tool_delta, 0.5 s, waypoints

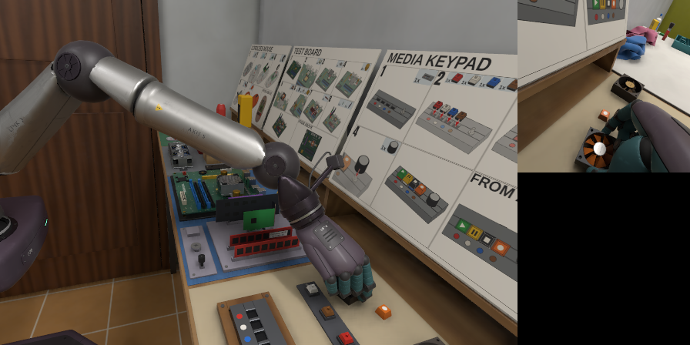R 173 360 399, 29 94 18, 56 -1 -83, 28, tips 15 17 124, 15 76 125, 6 43 72, -10 40 64, -21 40 58. Base. Camera 372, 2 38 92, 100 -6 0

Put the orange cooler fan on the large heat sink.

R502500478499500500485t502528493i503472493m500500494r500500494l500500497 B500500500
